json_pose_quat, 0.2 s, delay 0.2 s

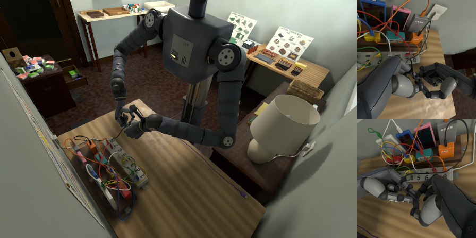R 391 -41 160, -27 83 -49, 87 -1 -50, 0, tips 18 35 106, 19 54 108, 6 45 62, -10 43 56, -22 42 51. L 406 -34 180, -39 -78 -49, -83 7 55, 0, tips 15 -35 125, 16 -54 125, 6 -44 66, -10 -40 59, -21 -39 54. Base. Camera 708 497 856, -56 -42 -72, -69 71 12
{"right": {"position": [0.391, -0.041, 0.160], "rotation": [0.479, -0.694, -0.513, -0.160], "gripper": 0.000, "thumb": [0.018, 0.035, 0.106], "index": [0.019, 0.054, 0.108], "middle": [0.006, 0.045, 0.062], "ring": [-0.010, 0.043, 0.056], "little": [-0.022, 0.042, 0.051]}, "left": {"position": [0.406, -0.034, 0.180], "rotation": [0.494, 0.673, -0.540, 0.110], "gripper": 0.000, "thumb": [0.015, -0.035, 0.125], "index": [0.016, -0.054, 0.125], "middle": [0.006, -0.044, 0.066], "ring": [-0.010, -0.040, 0.059], "little": [-0.021, -0.039, 0.054]}, "base": [0.000, 0.000, 0.000]}

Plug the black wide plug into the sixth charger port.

{"right": {"gripper": 0.010, "thumb": [0.017, 0.026, 0.107], "index": [0.017, 0.064, 0.108], "middle": [0.006, 0.044, 0.065], "little": [-0.021, 0.041, 0.051]}, "left": {"thumb": [0.016, -0.048, 0.121], "index": [0.018, -0.042, 0.121], "middle": [0.006, -0.044, 0.064], "ring": [-0.010, -0.041, 0.057], "little": [-0.021, -0.040, 0.052]}}
